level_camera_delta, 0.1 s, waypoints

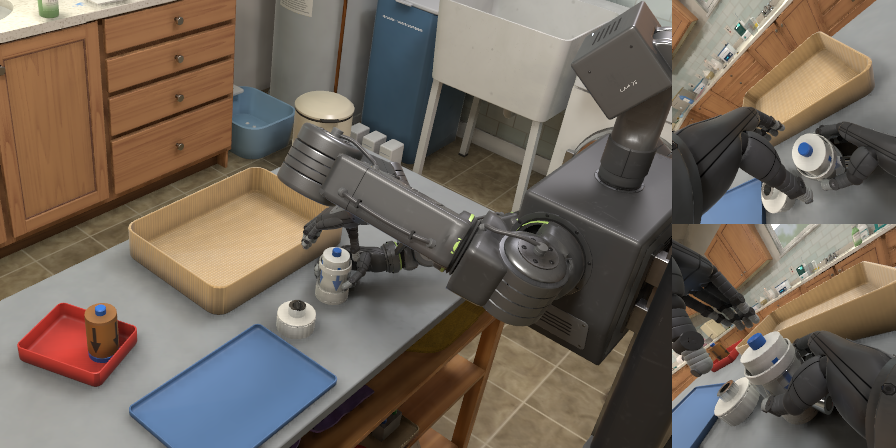R 94 954 1213, -62 27 -73, -76 0 65, 57, tips 13 5 104, 18 74 106, 3 75 105, -10 76 102, -23 73 92. L 88 875 1203, 1 100 -1, 89 -2 -46, 81, tips 13 8 104, 18 -86 105, 3 -87 106, -11 -86 102, -23 -84 88. Base. Camera 1800, 6 56 82, 99 -11 0

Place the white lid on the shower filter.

R500500500501500500485t502538491i499483499m500490499r500495501l501497501 L467513450497481493500t500503500i500497498m500498500r500496499l500497498 B500500500
